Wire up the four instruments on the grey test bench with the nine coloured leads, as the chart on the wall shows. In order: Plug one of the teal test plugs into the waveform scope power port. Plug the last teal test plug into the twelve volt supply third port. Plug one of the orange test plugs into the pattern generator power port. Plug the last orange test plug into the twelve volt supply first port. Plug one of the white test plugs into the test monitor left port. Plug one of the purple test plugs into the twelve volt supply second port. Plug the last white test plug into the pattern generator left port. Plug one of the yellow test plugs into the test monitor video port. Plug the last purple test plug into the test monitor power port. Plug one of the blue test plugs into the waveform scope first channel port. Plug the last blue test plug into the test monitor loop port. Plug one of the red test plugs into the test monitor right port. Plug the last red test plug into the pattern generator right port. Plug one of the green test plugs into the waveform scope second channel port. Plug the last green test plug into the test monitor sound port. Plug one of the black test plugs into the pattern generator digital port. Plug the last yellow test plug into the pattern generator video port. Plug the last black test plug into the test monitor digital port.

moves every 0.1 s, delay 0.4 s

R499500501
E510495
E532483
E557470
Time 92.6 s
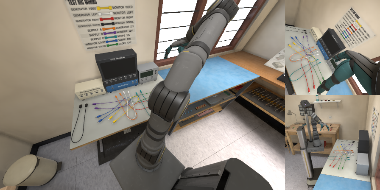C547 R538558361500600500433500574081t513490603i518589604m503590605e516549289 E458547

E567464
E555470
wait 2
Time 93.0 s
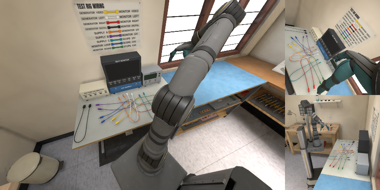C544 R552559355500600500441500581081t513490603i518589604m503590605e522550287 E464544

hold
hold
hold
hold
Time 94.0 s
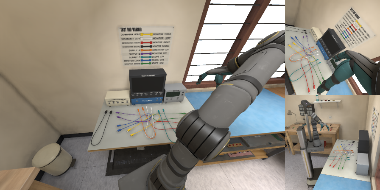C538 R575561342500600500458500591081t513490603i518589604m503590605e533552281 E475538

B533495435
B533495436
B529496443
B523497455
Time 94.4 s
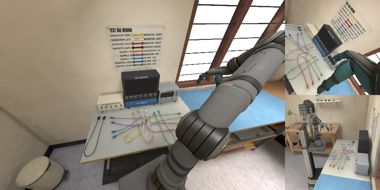C538 R575561342500600500458500591081t513490603i518589604m503590605e533552280 E475538

B515498471
B506499488
hold
hold
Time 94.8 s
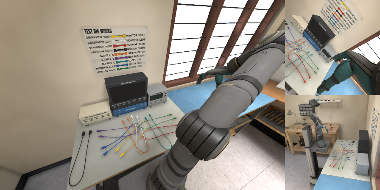C538 R575561342500600500458500591081t513490603i518589604m503590605e533552280 E475538

hold
hold
hold
hold
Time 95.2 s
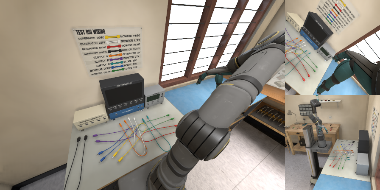C538 R575561342500600500458500591081t513490603i518589604m503590605e533552280 E475538

E503501
E521507
E549516
E573524
E580526
E564520
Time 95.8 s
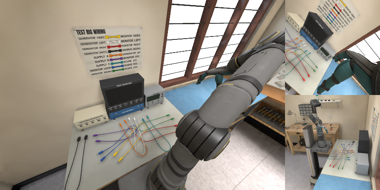C538 R576561341500600500459500591081t513490603i518589604m503590605e533552280 E475538

hold
hold
hold
hold
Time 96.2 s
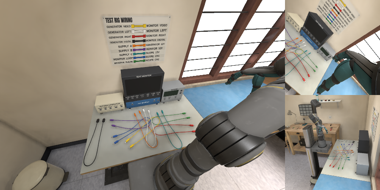C544 R605559316500600500486500599081t513490603i518589604m503590605e547550269 E492543

hold
hold
hold
Rm500499500
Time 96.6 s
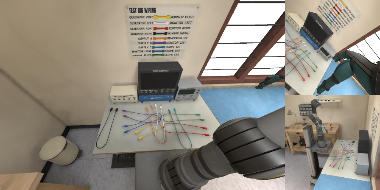C545 R612559306500600500495500600081t513490603i518589604m503590605e550549265 E497545

Ri498500500m500487500
Ri497500500m500460488
Ri496500500m501454471
Ri497500500m502465461
Rm502485469
Ri499500500
hold
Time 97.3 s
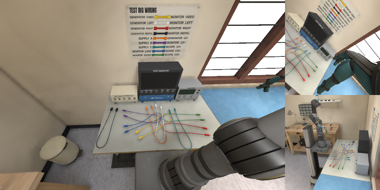C545 R612559306500600500495500600068t513490603i515589604m503552593e550549265 E497545

hold
R500500502
R501503507501501501500
R501507518502504503500
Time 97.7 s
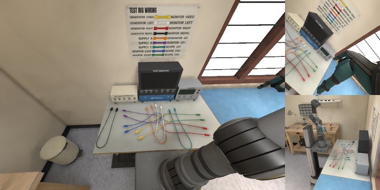C545 R612559306500600500495500600061t513490603i513589604m505537563e550549265 E497545

R501514531504507505500
R500520545505511508500
R497528558507514511500
R491535569508517514500
R483542578508520517500
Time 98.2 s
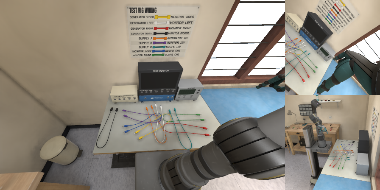C545 R612560310498600502498498600061t513490603i513589604m505537563e550549265 E497545

R473549584508523520500
R462557586507526522500
R450564584506528524500
R438569576505530525500
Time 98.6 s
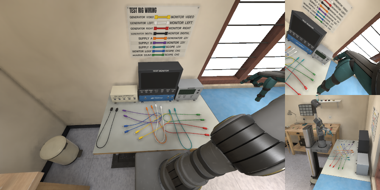C545 R611570330485598511515491598061t513489603i513589604m505537563e549549267 E497545

R430573563504531524500
R427575548503531522500
R433576532503532519500
R449573517504533515500
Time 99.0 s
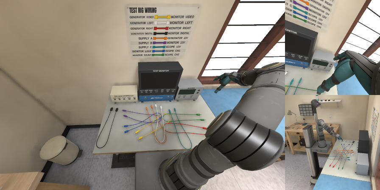C545 R597590360465590526547493588061t513489603i513589604m505537563e546549270 E497545

R468569505504534511500
R485563495505533506500
R497556487504531502500e496505523
R503548480504529498500e494505522
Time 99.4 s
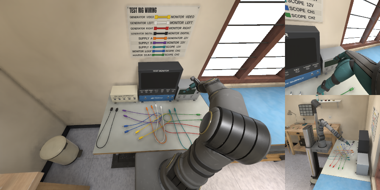C545 R573615376456578544576506565061t513489603i513589604m505537563e544549272 E497545

R505538478504525496500e493506521
R506529477505521494500e494506518
R506521479504516494500
R505514482504512495500
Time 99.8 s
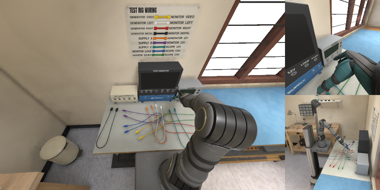C545 R568636375471572563594510532061t513489603i513589604m505537563e543551279 E497545

R503509488502508496500
R502505493
hold
R500501499500501499500
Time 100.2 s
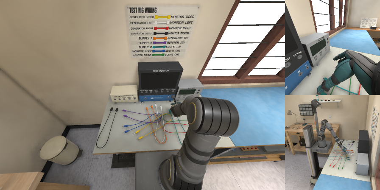C545 R570646368491569572600503509061t513489603i513589604m505537563e541552284 E497545

R500500500
hold
hold
R505501511500499500500t500505501i500495501
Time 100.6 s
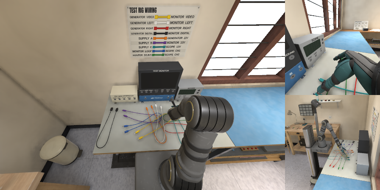C545 R571648365497568573600500504061t513489603i513589604m505537563e541553285 E497545

R509504522500497500500t500510501i500490501
R515517533500494501500t500513501i500489501
R518528533501492501500t500513500i500488500
R513529507501491501500t500512500i500487500
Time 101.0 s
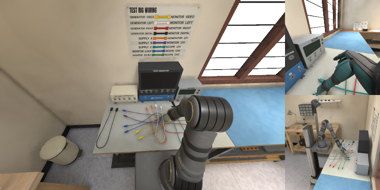C545 R571648365498568573600500503060t513490603i513589604m505537563e541553286 E497545

R505523477501492500500t500512500i500488500
R497517463500494500500t500505500i500497500
R494516469500496500500t501517498i501486498m500500498
R495518486t500502500i500496500m499500500
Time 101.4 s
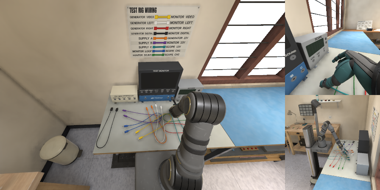C545 R576654375492568573599500510038t513504605i513574605m505537563e546559296 E497545

R496519499t500502500
R498514505t500508498i500491498m500499500
Rt499500500i499501500m501500500
hold
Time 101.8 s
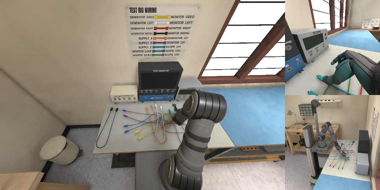C545 R575660365488568572599500517018t513518604i513561605m505537562e548559296 E497545

Rt500495501m500500501
hold
R500500502t500501500i500498500
R500504510500504500500t500506499i501495499m500500499
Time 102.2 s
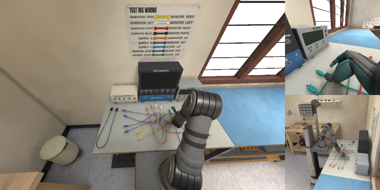C545 R574665366487568572598500517014t513521604i513558605m505536562e549562300 E497545

R500508520500509500500t500502500i500499500m500501500
R500513527500512500500t501505499i501496499m500500499
R500516528500512500500t501511498i501489498m500500498
R500516522500509500500t500501500i500500501m500500501
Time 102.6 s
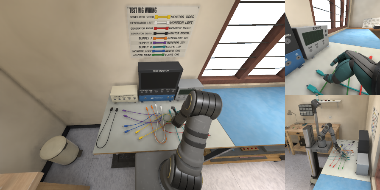C545 R574665367488568572599500516016t513519604i513560605m505536562e549562301 E497545

R500515515500506500500t499495501i499504501m500500501
R500514507500504500500
R500513503
R500510501
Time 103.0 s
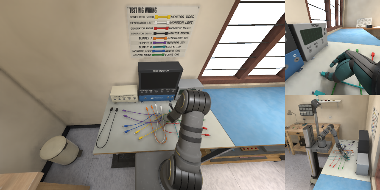C545 R575670376498568573600500503005t513527603i514553604m505536561e546568308 E497545

R500507500
R500504500
hold
hold
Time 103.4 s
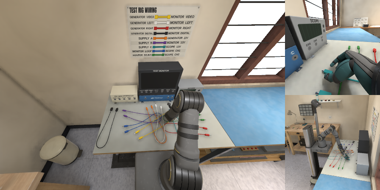C545 R575675378500568573600500500015t512520604i513559605m505536562e546573312 E497545

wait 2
R501500500
R501501500
R501502500
R500502500
R500502500
R500502500
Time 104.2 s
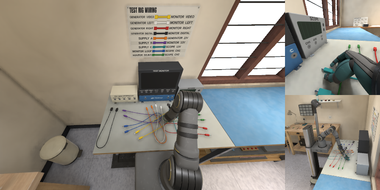C545 R575676378500568573600500500016t512519604i513559605m505536562e546574313 E497545

R500503500
R500503500
R500503500
hold
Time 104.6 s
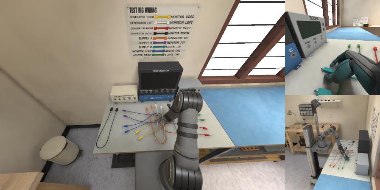C545 R575677378500568573600500499016t512519604i513559605m505536562e546574313 E497545

R500503501
R500500501
hold
hold
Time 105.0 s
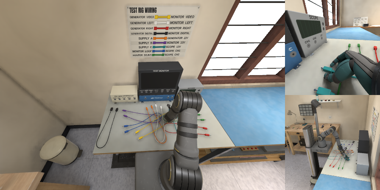C545 R575677378500568574600500500016t513519604i513559605m505536562e546575314 E497545

hold
Ri500501501
hold
Rt499505500i500496500
Ri500494500
Ri500493499
Rt500504500i500494500
Rt499504500i500494500
Ri500495500
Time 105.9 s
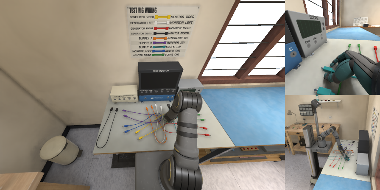C545 R575677378500568573600500500013t513521604i513558606m505536562e546575313 E497545

Rt500504500i501494500
Rt500505500i501494500
Rt500504499i501495498
Rt500511496i502489495m500500498
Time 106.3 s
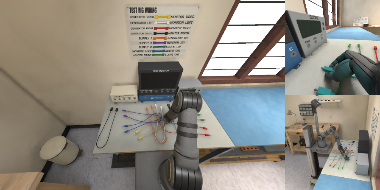C545 R575677378500568573600500499005t513526605i513551606m505536562e546575313 E497545

Rt501517493i503483491m500500497
Rt500514495i502487495
Rt500508497i500493497m500500497
Rt500508498
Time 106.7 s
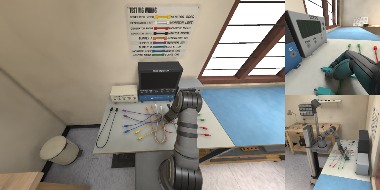C545 R574677378500568573600500500003t513527605i514548606m505536562e546575313 E497545

R501493500m500500497
R501478500
R507463502
R519453505m500500498
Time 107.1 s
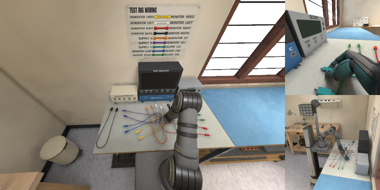C545 R574677378500568573600500500002t513528604i514548605m505537559e546575313 E497545

R533453509
R545458512499499500500
R552467514t501508498m500500498
R558480515
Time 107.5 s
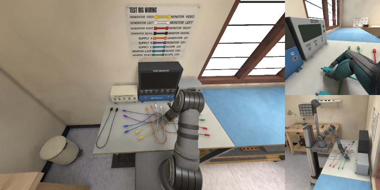C545 R576669378500568573600500500002t513528604i513548605m506537556e546567307 E497545

R561493516499499500500
R562506516t501509497i501492497m500501499
R559517516499499500500t502511496i502490496
R552526516499500500500t502513496i502488496
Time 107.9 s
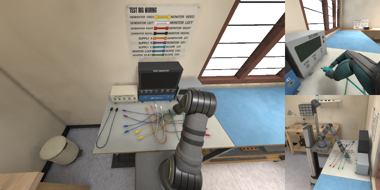C545 R591656382499569573600500501002t513527604i513547605m506537554e550563302 E497545

R540528518t502514495i503486495
R524524523t502516494i503484493
R510517526t502518493i503482492
R502511526
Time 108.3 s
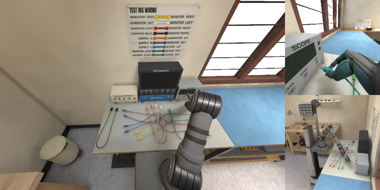C545 R612658388499570572600500502002t513528604i514547605m506538553e560572307 E497545

R499508521
Rt502512496i502488495
Rt501507498i501493498
hold
